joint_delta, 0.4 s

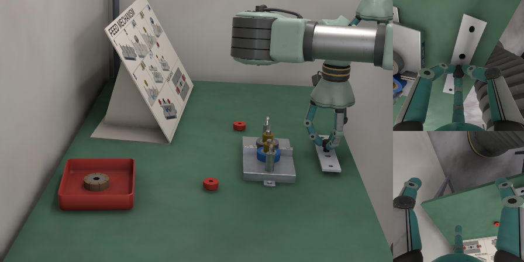R joints 97 33 -88 100 -122 116 118, 501 -146 173, 0 0 -100, 0 100 0, 142, tips 0 -82 147, 71 41 147, -71 41 147. L joints 88 37 -100 126 -129 98 -26, 385 137 41, 0 0 -100, 6 -100 0, 16, tips 0 16 146, 13 -8 145, -14 -9 145. Torso joints 379. Base. Camera -421 1199 605, 70 -59 -39, -63 -77 3

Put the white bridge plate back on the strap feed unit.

R500500500500500500500500 L590555532496589544414485t500483490i478513485m522513485 B500500500
